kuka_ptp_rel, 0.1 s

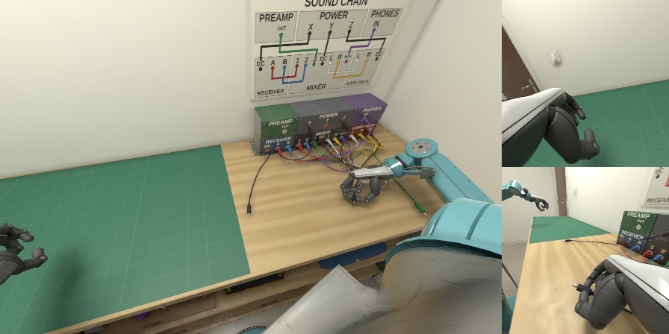R joints -22 48 45 84 105 -97 -42, 256 -490 26, -26 55 -79, 91 42 0, 0, tips 18 37 105, 19 58 107, 6 44 64. L joints 31 54 -31 130 17 -69 78, 525 242 119, 38 -28 -88, -90 -32 -29, 12, tips 17 -28 107, 17 -66 108, 6 -44 74. Torso joints 272. Base. Head -33 45. Camera 150 -44 509, 59 -39 -71, -55 -84 0

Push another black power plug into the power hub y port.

R: SET_middle({middle_x 0.0, middle_y 1.0, middle_z 0.1})
L: GRIP(11.7)
